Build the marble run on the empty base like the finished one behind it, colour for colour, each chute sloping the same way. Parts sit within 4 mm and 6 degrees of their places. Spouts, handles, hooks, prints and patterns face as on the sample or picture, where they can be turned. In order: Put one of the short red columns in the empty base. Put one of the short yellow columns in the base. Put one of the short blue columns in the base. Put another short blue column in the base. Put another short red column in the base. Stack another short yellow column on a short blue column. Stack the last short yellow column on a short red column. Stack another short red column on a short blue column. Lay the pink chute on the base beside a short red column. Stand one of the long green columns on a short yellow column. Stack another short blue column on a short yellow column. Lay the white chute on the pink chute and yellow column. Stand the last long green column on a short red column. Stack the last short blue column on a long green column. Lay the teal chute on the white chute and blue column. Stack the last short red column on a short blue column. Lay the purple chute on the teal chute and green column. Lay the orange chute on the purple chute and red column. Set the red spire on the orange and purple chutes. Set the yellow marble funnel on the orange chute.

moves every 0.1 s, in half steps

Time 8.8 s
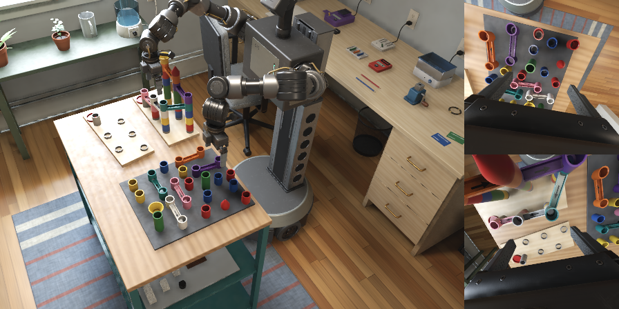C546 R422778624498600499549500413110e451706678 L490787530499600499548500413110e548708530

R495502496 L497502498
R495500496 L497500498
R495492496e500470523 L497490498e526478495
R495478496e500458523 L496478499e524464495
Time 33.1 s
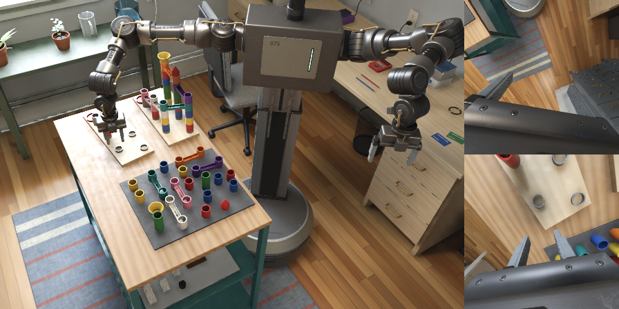C546 R387812570500600500595500530048e401716618 L629741481500600499599500488110e662663528

R553514397
R552518399
R551522400
R550528402e510510435
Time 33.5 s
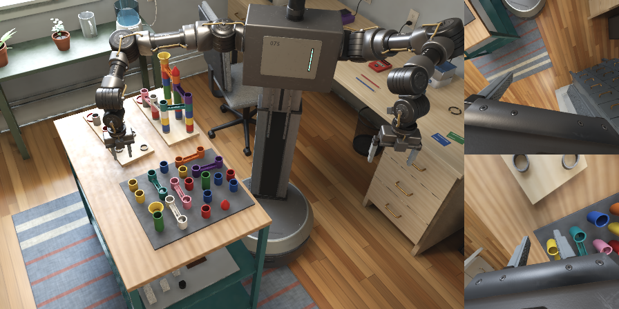C546 R398814550501600500595500530048e402721600 L629741481500600499599500488110e662663528

R546538409
R542546418
R529552441
R514548465
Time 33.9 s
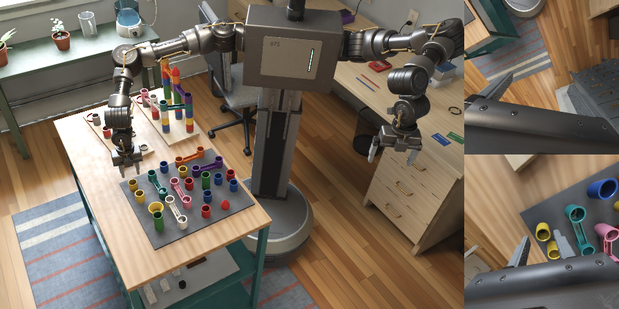C546 R406822534501600500595499530048e407726584 L629742481500600499599500488110e662663528

R504538484
R501528494
hold
R497508496
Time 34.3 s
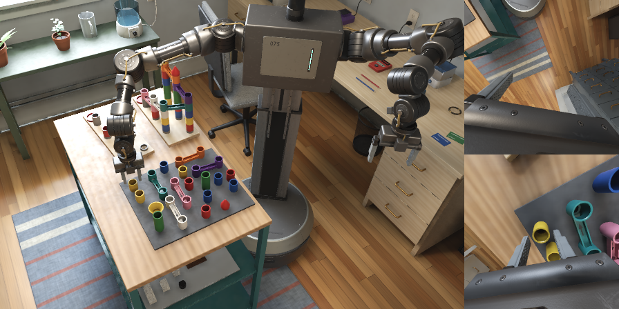C546 R407828532501600500595500530048e409729581 L628741481500600499599500488110e662663528

R497504496
hold
hold
R496522498
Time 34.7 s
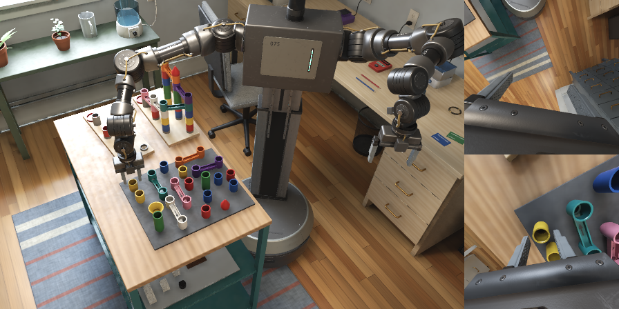C546 R407828532500600500595500530048e409729581 L629741481500600499599500488110e662663528

R496538498
R498548499502500501500
R497542496
R497528496
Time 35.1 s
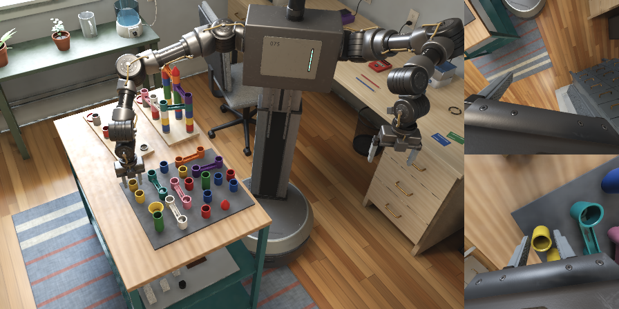C546 R407835533500600500595500530048e410732579 L628741481500600499599500488110e662663528

hold
hold
hold
R499504497500500500460
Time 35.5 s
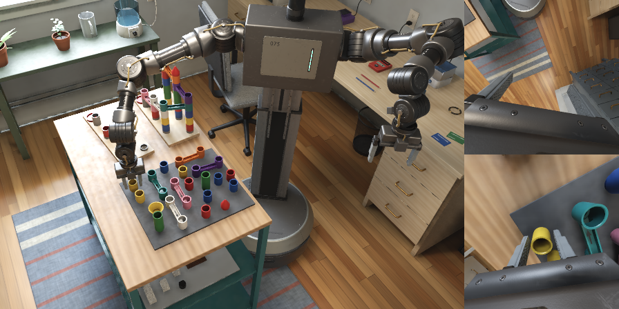C546 R407836533500600500595500530048e410733579 L629741481500600499599500488110e662663528

R497504496500500500460
R497504496500500500460
R497504496500500500464
hold
hold
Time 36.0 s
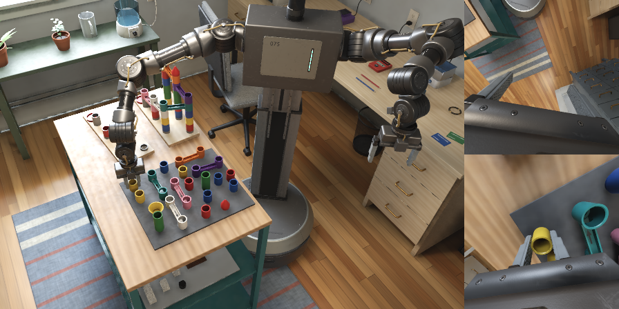C546 R407836533500600500595500530035e410733579 L629741481500600499599500488110e662663528

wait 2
R499490497
R497474501
R490458522
R482454551
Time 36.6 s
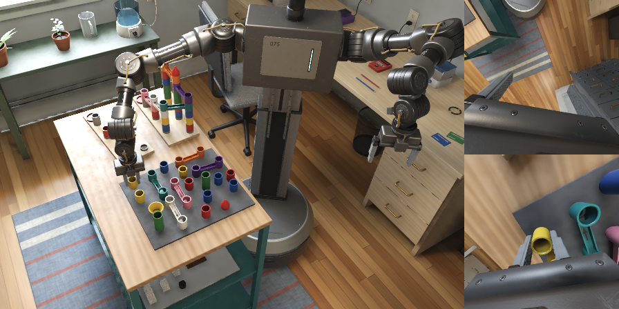C546 R406831534500600500595500530035e409730582 L629742481500600499599500488110e662663528

R474454579
R468460598
R464470610
R464476614
